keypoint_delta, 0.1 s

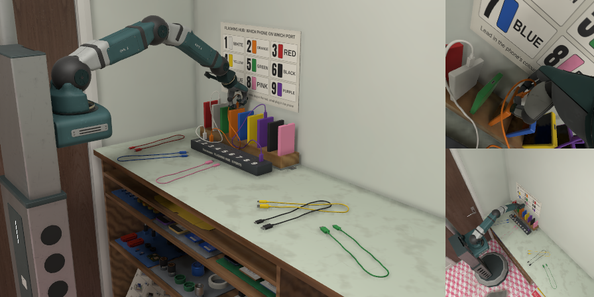R 55 564 2208, -4 99 14, 79 -6 61, 2, tips 19 35 106, 19 58 107, 7 45 63. Base. Camera 732, 0 32 95, 100 1 0

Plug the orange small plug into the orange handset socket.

R501507498498498510492498504t501517490i503485491m500500500 B500500500
